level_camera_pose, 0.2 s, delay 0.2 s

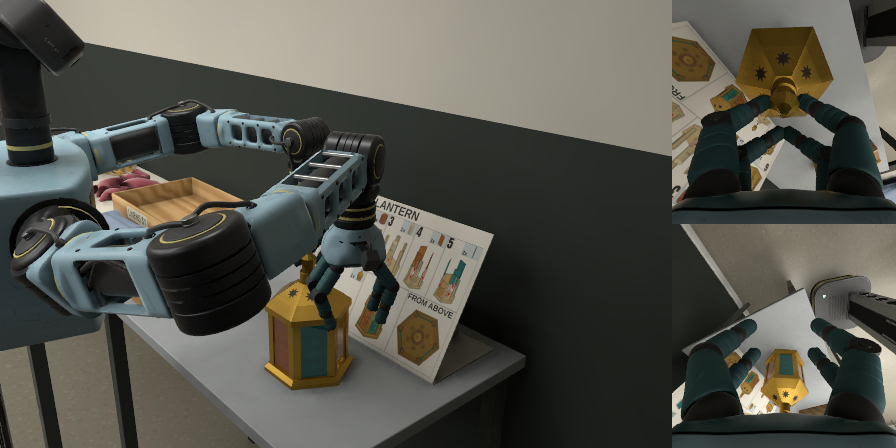R 26 433 801, 0 100 0, -97 0 -25, 55, tips 18 -36 131, 19 36 131, -19 36 131, -19 -36 131. L -50 476 1100, 0 100 0, -99 0 -14, 23, tips 20 19 130, 19 -20 131, -19 -5 125, -19 5 125. Base. Camera 704, 0 35 94, 100 -1 0
R506608450500600500403500475055t500500500i500500500m500500500r500500500 L487619525500600500401500486023t500500500i500500500m500500500r500500500 B500500500

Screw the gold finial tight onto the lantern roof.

R507608450500600500403500475056i500501500 L488620525500600500401500487037t499507501i500492500m500486503r500515503
